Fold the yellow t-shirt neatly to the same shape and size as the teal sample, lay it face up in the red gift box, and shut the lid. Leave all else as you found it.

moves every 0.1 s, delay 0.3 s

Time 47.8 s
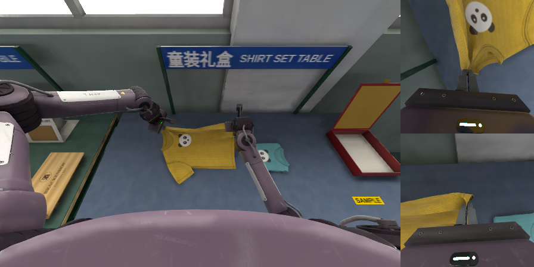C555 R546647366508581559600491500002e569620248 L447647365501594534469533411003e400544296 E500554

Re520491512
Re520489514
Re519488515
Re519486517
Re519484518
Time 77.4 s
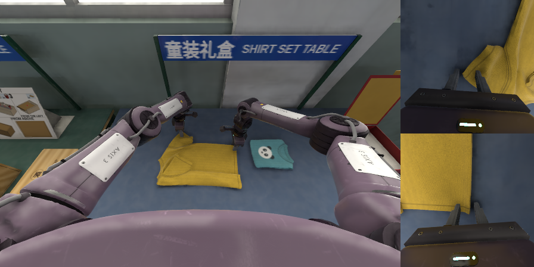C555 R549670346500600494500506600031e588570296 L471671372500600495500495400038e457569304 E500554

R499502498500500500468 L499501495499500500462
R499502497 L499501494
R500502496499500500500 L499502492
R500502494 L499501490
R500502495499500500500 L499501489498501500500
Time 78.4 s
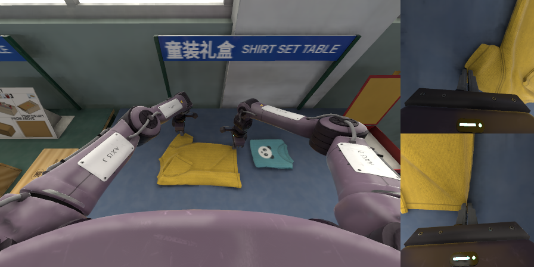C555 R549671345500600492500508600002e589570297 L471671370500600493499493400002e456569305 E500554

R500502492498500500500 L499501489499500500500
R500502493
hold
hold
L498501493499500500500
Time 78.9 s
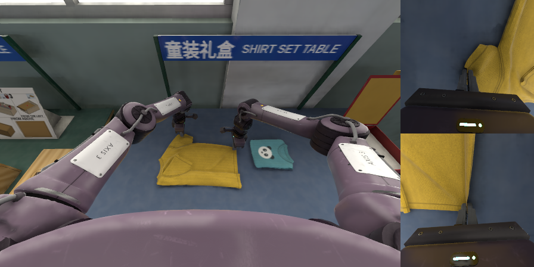C555 R549670344499600491500509600002e589571296 L471671368500600493500493400002e454567305 E500554

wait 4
L499500493
R500501496500500499500 L499499494500500500500
R500500496501500499500 L498497495501500500500
R500499496502500500500 L498495495502500500500
R500497497503500500500 L497491496503500500500
R500495499504500500500 L497488498503500500500
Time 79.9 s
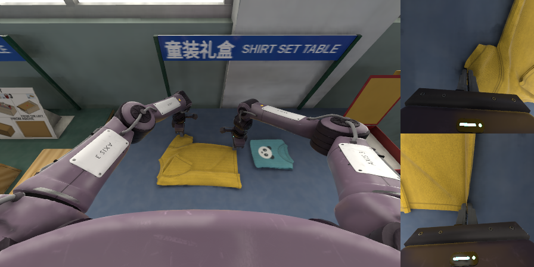C555 R549670343500600491500509600002e589571296 L471670367500600492500492400002e453567306 E500554

R499494499504500500500 L497487498503500500500
R499494499505500500500 L498485498504500500500
R500494500505500500500 L498483497505500500500
R500494499505500500500 L497482495505500499500
R499493497506500500500 L497480490506500499500
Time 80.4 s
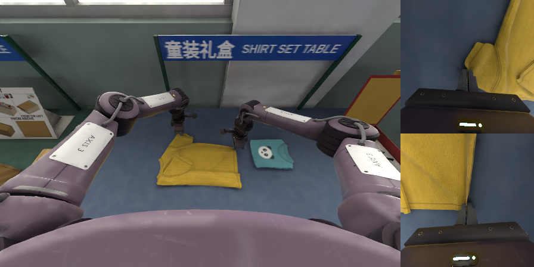C555 R549669343500600498500502600002e594570293 L470665367499600498500498400002e441558308 E500554

R500493494507500500500 L498478486506500500500
R500492493507500500500 L499477482506500500500
R500492492507500500500 L499477479506500500500
R500494492506500500500 L498481478506500500500
R500495492506500500500 L498484478507500500500
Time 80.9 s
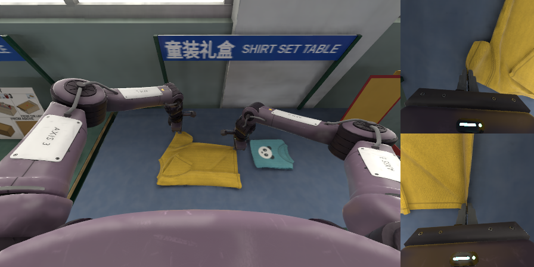C555 R549666342500600508500492600002e599569290 L469656364500600508500508400002e427550307 E500554

R500495493507500500500 L499487479507500500500
R500495492508500500500 L499489478507500500500
R500496491508500500500 L498490476507500500500
R500496490508500500500 L498491475507500500500
R499496490507500500500 L498493475508500500500
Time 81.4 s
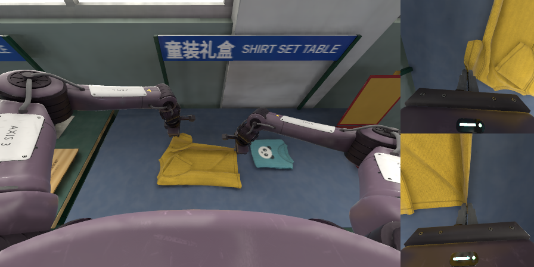C555 R549662338500598522500478598002e607567283 L469646352500598522500522402002e411543302 E500554

R499497491507500500500 L499495475508500500500e492495495
R500498492508500500500 L499497475507500500500e495497497
R500499492508499500500 L499499476507500500500
R500500492507500500500 L499502476507500500500
R500501492507500500500 L499505476507500500500
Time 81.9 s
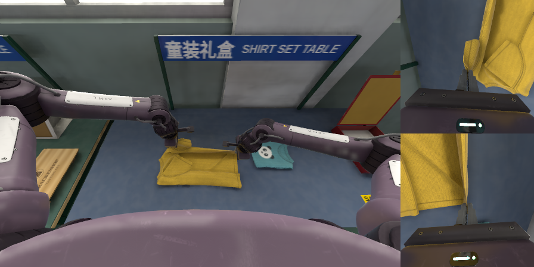C555 R549661334500594535501465594002e613567277 L468642339500593535500535407002e404540298 E500554

R500502492508500500500 L499508476507500500500
R500502492508500500500 L500509476507500500500
R500502493507500500500 L500510478507500500500
R500502493507500500500 L499511480507500501500e509512505
R500502494506500501500 L500512481506500500500e509512505
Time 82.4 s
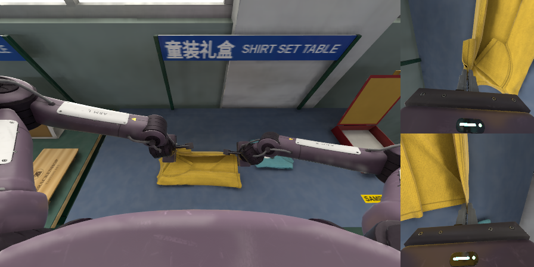C555 R549661330500589546500454589002e616568273 L468644327500589546500546411002e402543298 E500554

R500503495505500500500 L500512482505500500500e508514504
R500503495505500500500 L499514483505500500500e508515503
R499503495505499500500 L499516485505500500500
R499503495505500500500 L499517486505500500500
R499503495505500500500 L500516487504500500500
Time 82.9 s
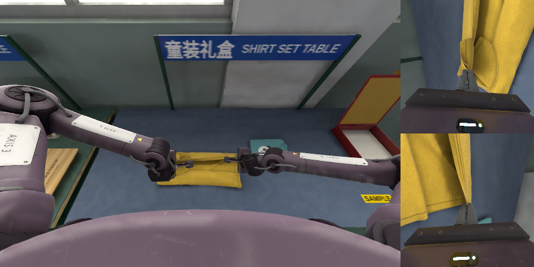C555 R549663327500582557500443582002e618568268 L468651316500582557500557418002e407552300 E500554

R499503496504500500500 L500514490503500500500
R500502498503500500500 L500512493503500500500
R500501498502500500500 L500509495
R500501498 L500505496501500500500
R500500499501500500500 L500502498
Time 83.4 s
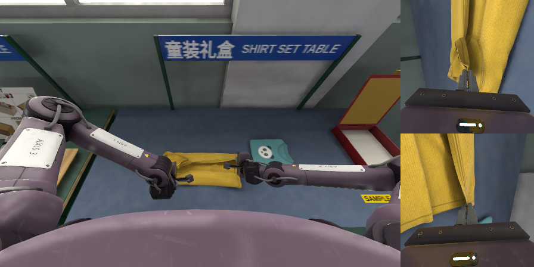C555 R549665326500578563500437578002e618569268 L467660310500578563500563422002e412559302 E500554

hold
hold
hold
hold
hold
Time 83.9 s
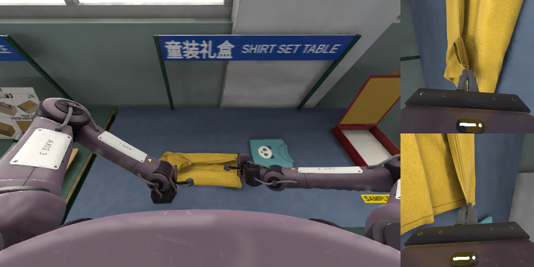C555 R549665325500577564500436577002e618569268 L468662309500577564500564423002e413560302 E500554

hold
R499500499 L500501500
R499501498 L500502501
R499502498 L501503502
R500502498 L501503503
R500501498 L501503502
L501502501
R499500499 L500501500
hold
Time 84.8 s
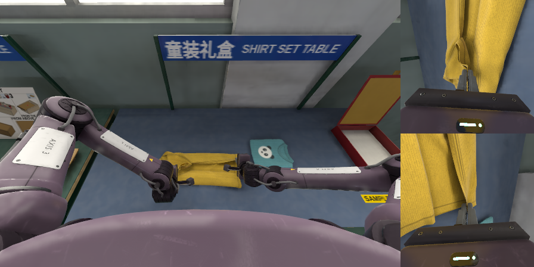C555 R549666325500577564500436577002e618570269 L468664310500577564500564423002e416560304 E500554

hold
hold
hold
R500499499500500500512 L500499499501500500514
hold
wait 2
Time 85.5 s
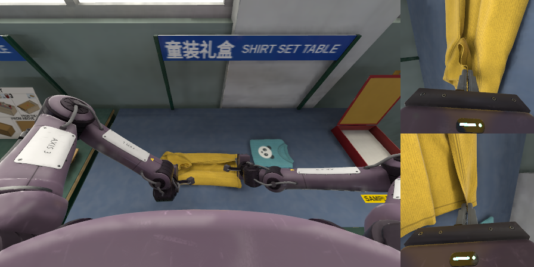C555 R549667325500577564500436577002e618570269 L468664311500577564500564423002e416560304 E500554

hold
hold
hold
hold
R499499498 L500500498
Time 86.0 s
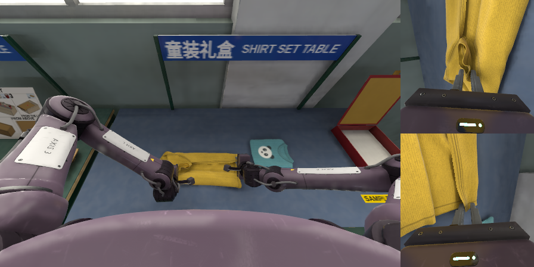C555 R549667325500577564500436577014e618570269 L468664311500576565500565424016e416560304 E500554

R499499496 L500500496
R499499494e499498503 L501499493
R499499492 L501499490
R498499490 L502499487
R499499488 L501498486
R500498489 L501498486
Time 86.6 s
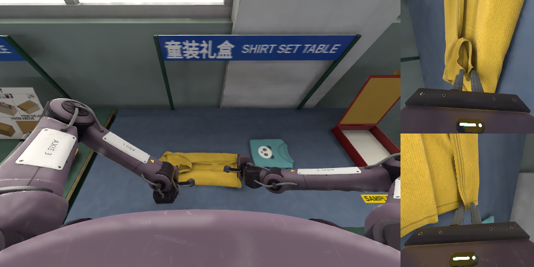C555 R549666323500577564500436577014e618569269 L469664309500576565500565424016e415562303 E500554

R501497490 L502498486
R502497490e504501492 L501497487499500500500
R502497490498500500500e506502487 L500496488497500500500
R502495489494500500500 L500494487494500499500
R503492489492500500500 L500491487492500499500e478512481
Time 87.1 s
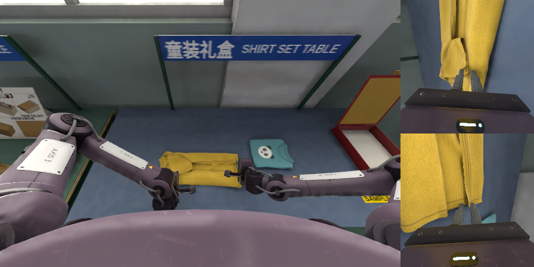C555 R549666318500577564500436577014e619569267 L470663301500577564500564423016e410571298 E500554

R504490491492500500500 L501489489492501500500e477522473
R505488492492500500500 L500487490492500500500e480531467
R505488493492500500500 L499486491493500500500e487539461
R504490494494500500500 L506488493495501498500e492542452
R503494496496500500500 L508491496497501498500e493542445
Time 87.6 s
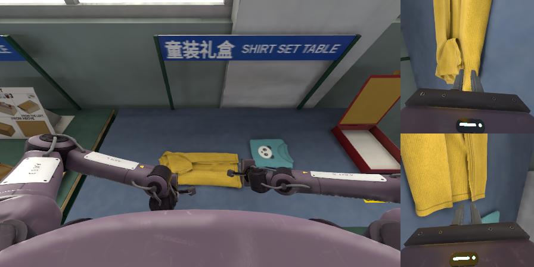C555 R551662313500584555500445584014e622566261 L470659296501584554499554416016e400578289 E500554

R502495497497500499500 L497494499499499501500e495536439
R501495498498500499500 L493494499499499502500e499530442
R501495498498500500500 L499493498499500500500e507525449
R502496497498500500500 L500493498499500500500e512522452
R502495497498500500500 L497494498499499500500e518519451
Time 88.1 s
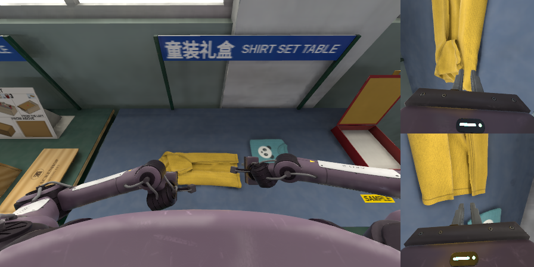C555 R553658312500588547500453588014e624564260 L470655294501589546499546411016e395599261 E500554

R502494497497500500500 L497493497498499500500e522518451
R502495498 L496494497498500501500e521512459
R500497499499500500500 Le511505480
hold
hold
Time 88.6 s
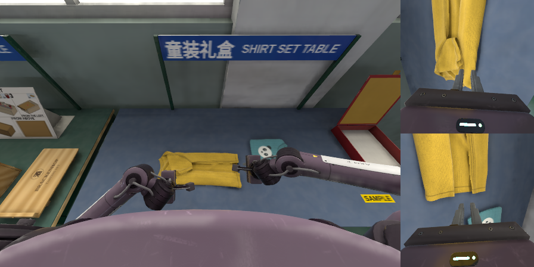C555 R554655311500590543500457590014e624562260 L469651292500591542499542409016e404612228 E500554

hold
R500499499
hold
B499497505
L499500499 B497490514
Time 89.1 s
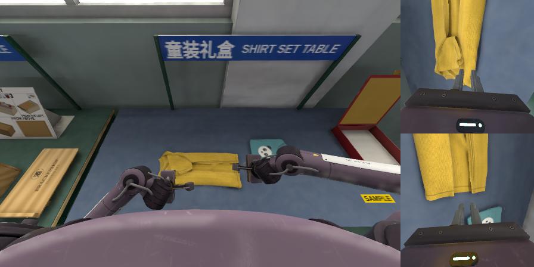C555 R554655311500591542500458591014e624562260 L469651293500591542499542409016e405612227 E500554

B495481525
B493474535
B491467545
B489460554
B488455561
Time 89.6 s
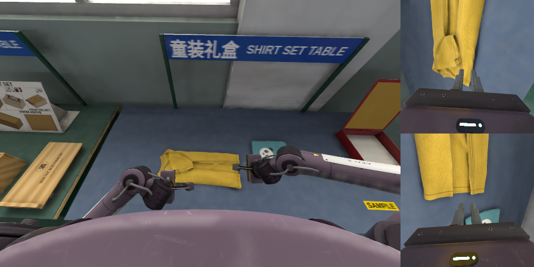C555 R555654310500591543500457591014e625562260 L469651292500591542499542409016e405612228 E500554

B488451567
B488447572
B487444576
B487442578
B487442579
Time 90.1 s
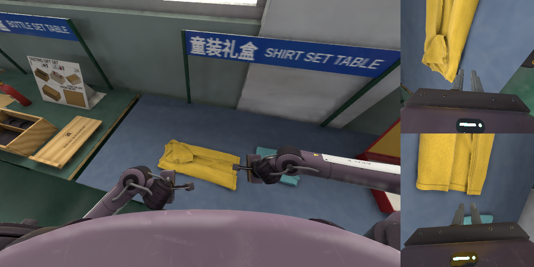C555 R555655311500590543500457590014e625562260 L469651293500591542499542409016e405612228 E500554

B487443577
B487446574
B487449571
B488453565
B489457558
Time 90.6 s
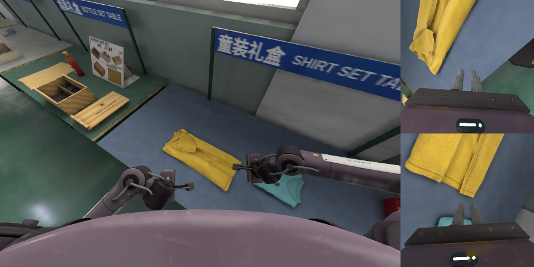C555 R554655311500591543500457591014e624562261 L469651293500591542499542409016e404612229 E500554

B491463550
B492470541
B494477531
B496485521
B498493510
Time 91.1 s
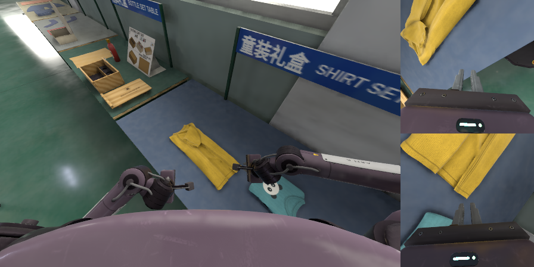C555 R554655311500590543500457590014e622562259 L468651293500591542499542409016e402612231 E500554

hold
hold
hold
hold
hold
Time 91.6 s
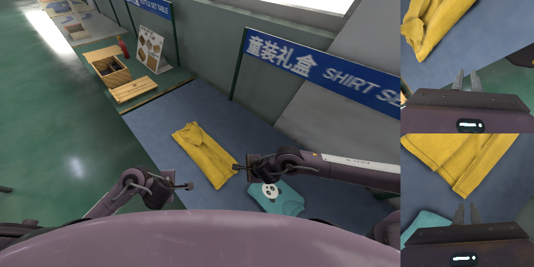C555 R554655311500591543500457591014e624562260 L469651293500591542499542409016e404612228 E500554

L501499499
L503499500500500498500
L508498501500499496500
L514497503500499495500
L521495503500499493500
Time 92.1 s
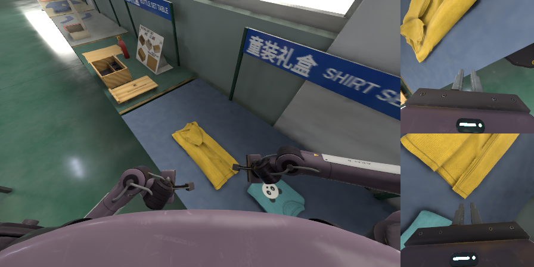C555 R554655311500591542500458591014e624562260 L469651293501591542499542409016e405612228 E500554

L526493503500499491500
L531492503500499489500e502501527
L535490502499500487500e502501533
L538488501498500486500e506501532
L541486499497500486500e509501531
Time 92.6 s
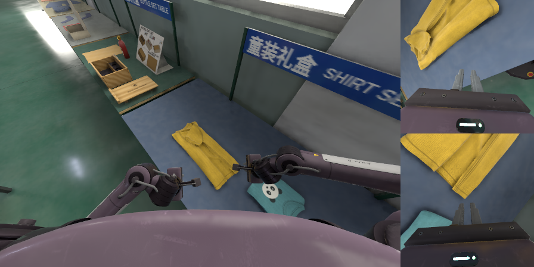C555 R555655311500591543500457591014e624562260 L480648295512590542507542409016e408614232 E500554

R499499499 L543485496496501486500e509499534
L544484493495502486500e509496537
L543483490494503487500e510494540
L540484486493503488500e511490541
L537486483492503490500e511487542
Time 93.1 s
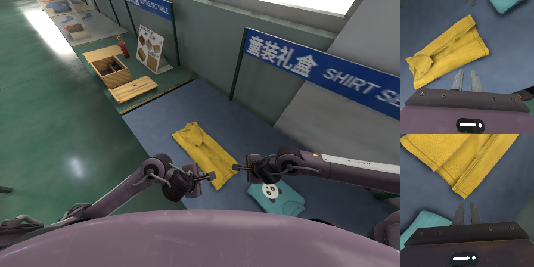C555 R554655311500591542500458591014e624562260 L505641294537586536517532407016e413614253 E500554

L533489480491503492500e512483543
L527493478490504495500e512479542
L520497478490504497500e512474540
L513500478490503500500e511472539
L506505480490501503500e513468538
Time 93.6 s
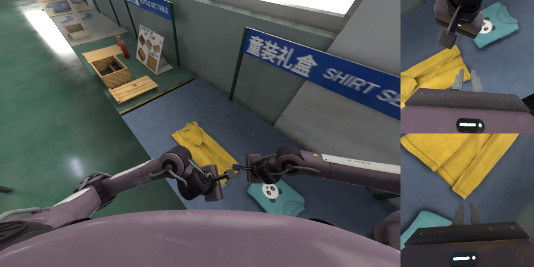C555 R554655311500591543500457591014e624562260 L525635284552583521515515402016e420606276 E500554

L499509483490500506500e513465535
L492513487491499509500e512463533
L485515492493498510500e512462527
L480516497494496512500e512462524
L476516503495494513500e510460522
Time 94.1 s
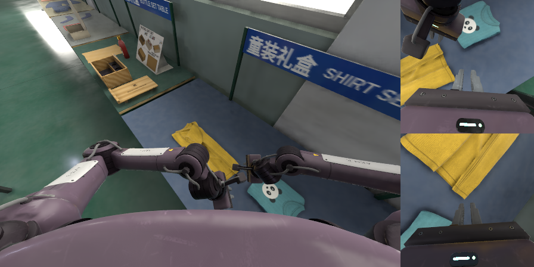C555 R554655310500590543500457590014e624562260 L528638276547588506514500401016e425592292 E500554

L473515507497493513500e510460518
L470513511498492513500e510463513
L469511514499491513500e509464511
L469509516500490513500e509466509
L470506517501490512500e507469507
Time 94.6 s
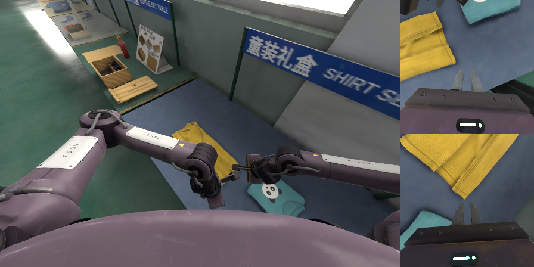C555 R554655310500591543500457591014e624562260 L514647278523597502526496404016e432567306 E500554

L472504517501491510500e508472503
L475502516502492509500e505477503
L478501514502492508500e506480502
L481500511502493506500e505483502
L486499509502495504500e502487500
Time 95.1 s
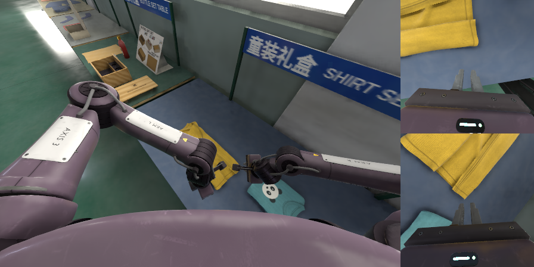C555 R554655310500591542500458591014e624562260 L500651286503600505542503409016e436553309 E500554

L491499506501497503500e502493500
L495499503e501497500
hold
hold
hold
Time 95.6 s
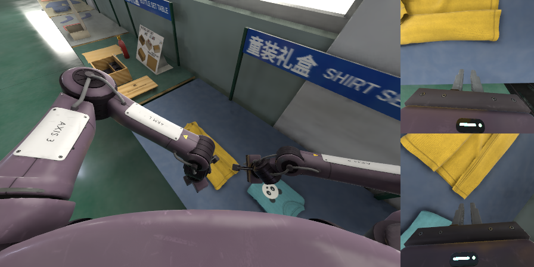C555 R554655310500591542500458591014e624562260 L492651292493599508550510414016e438545309 E500554

hold
hold
hold
L498500498
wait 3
R499499499499499500524 L504499500500499500522
R498499500499497499500 L509499500
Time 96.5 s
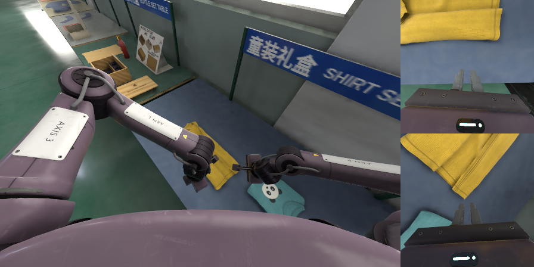C555 R554655310500591543500457591014e624562260 L492651292493599508550510414016e437545309 E500554

R497500502498494499500 L516500499500499500500
R496500502496492499500 L521500499501498500500
R495500503495491498500 L526501499501498500500
R494500503495490498500 L529501499500498499500
R494500503495488498500 L527502499500498499500e525505497
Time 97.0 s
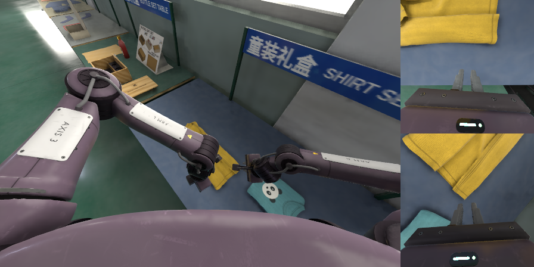C555 R554655311498592540494460592034e623562261 L498651292493599508552510415029e444547310 E500554

R495501502494488498500 L525503499500497500500e524503497
R495501502494488498500 L523503499501497500500
R496501501495488498500 L521503499501497499500
R496501501495489498500 L518504499500497499500
R497502501494489498500 L514505499500498499500
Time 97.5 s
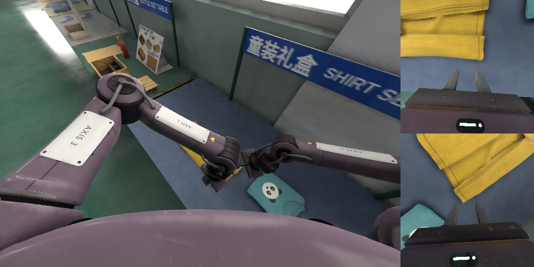C555 R551655313494595530476469592038e621562266 L511652292493599507555510417038e455549308 E500554

R497503500494488498500 L511506499501498499500
R497503499495488498500 L508507500501497500500
R498503499495489498500 L505507499500497500500
R498504499495489498500 L502508499
R499505499496491498500 L500511499
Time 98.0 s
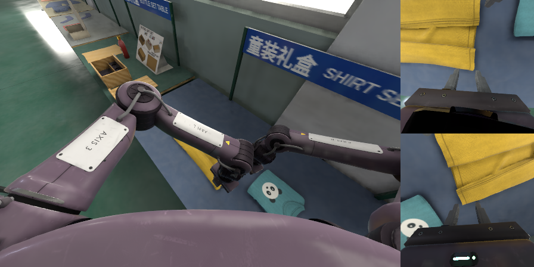C555 R550657314492598517452481586038e617563272 L521655292493599508560511421038e464553306 E500554

R499507498497494499500 L499513499
R499509498498497499500 L498511499
R499510498 L499507499
L499503499
R500501499
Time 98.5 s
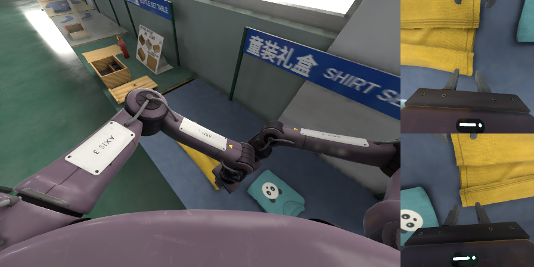C555 R549660313493599509439489578038e615563275 L522661292493599508561510422038e466556305 E500554

hold
hold
hold
hold
R498499499
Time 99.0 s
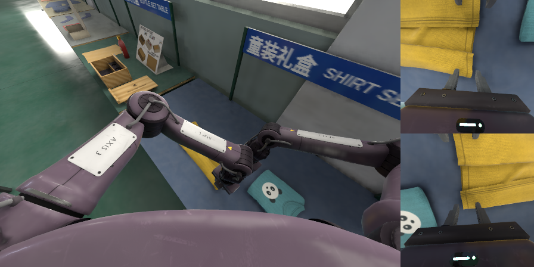C555 R549663313493599508438490578038e614565276 L522663292493599508561510422038e466558305 E500554

hold
R498499499
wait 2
R499501499 L499501499
R499503499 L499504499
R498506499 L500506498
R498508499 L500507498
R499508498e497501503 L499508498e498512499
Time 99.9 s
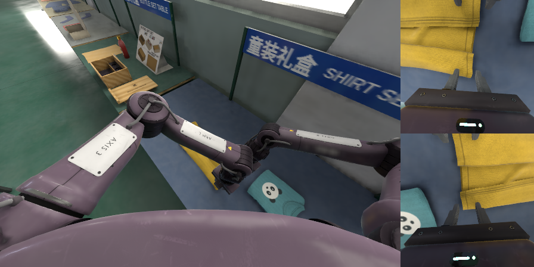C555 R549664313493599508438490578038e614565276 L522664292493599508561510422038e466558305 E500554

R499508499 L499509499e497515498
R499508500 L499509499
R499508499 L499508499
R499506499 L499506499
R499504499 L499504499
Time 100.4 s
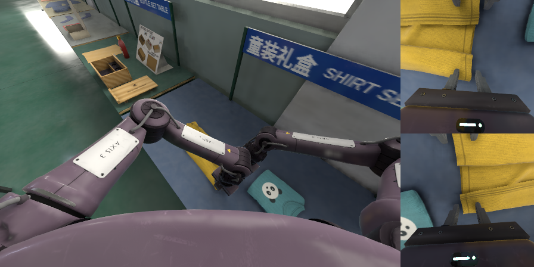C555 R549669313493599508438490578038e613566277 L522669292493599508561510422038e466564304 E500554

L499502499
hold
hold
R498502499500500501462 L499502500500499500462
R498502500 L498502500
